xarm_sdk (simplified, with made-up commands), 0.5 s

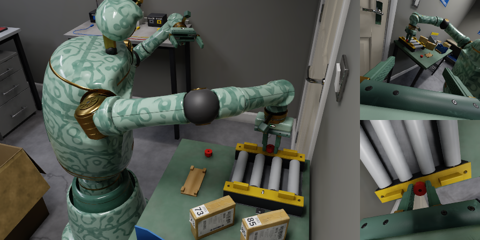R 650 -187 66, 0 -1 -100, -90 43 0, 26. L 409 331 237, 25 -95 -17, -95 -28 17, 110. Base. Camera 358 -1017 760, 0 83 -56, 100 -3 -4
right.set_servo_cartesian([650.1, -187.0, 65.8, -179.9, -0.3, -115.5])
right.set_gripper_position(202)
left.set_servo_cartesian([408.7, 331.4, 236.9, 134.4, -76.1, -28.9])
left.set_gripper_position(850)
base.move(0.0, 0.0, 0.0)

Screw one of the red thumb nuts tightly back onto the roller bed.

right.set_servo_cartesian([650.9, -187.1, 65.5, -179.9, -0.3, -116.6])
right.set_gripper_position(287)
left.set_servo_cartesian([409.1, 331.5, 236.6, 134.3, -76.1, -28.9])
base.move(0.1, 0.0, 0.0)
